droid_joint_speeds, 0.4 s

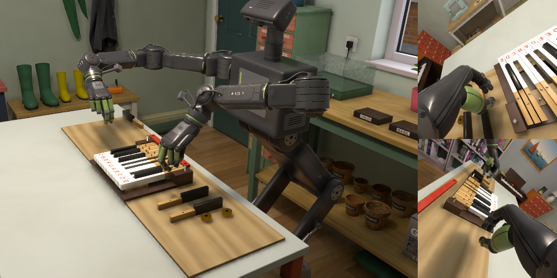R joints 90 52 -86 65 136 -78 -73, 541 -238 120, 1 20 -98, 11 97 20, 19, tips 15 30 124, 24 63 125, 7 64 125, -10 40 66, -22 39 59. L joints 117 41 -116 114 68 -65 86, 505 161 103, 1 -8 -100, -100 -8 0, 14, tips 15 -32 124, 23 -61 125, 6 -61 125, -10 -40 66, -22 -39 59. Torso joints 350. Base. Camera 1068 1142 675, -53 -75 -40, -83 56 4

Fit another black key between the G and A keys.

[0.01, 0.00, 0.00, 0.00, 0.00, 0.00, 0.01, 0.80, 0.000, 0.000, 0.000, 0.000, 0.000, 0.000, 0.000, 0.000, 0.000, 0.000, 0.000, 0.000, 0.000, 0.000, 0.000, 0.03, -0.32, -0.03, -0.16, 0.25, -0.81, 1.20, 0.85, 0.000, 0.000, 0.000, 0.000, 0.000, 0.000, 0.000, 0.000, 0.000, 0.000, 0.000, 0.000, 0.000, 0.000, 0.000, -0.002, 0.000, 0.000, 0.000]
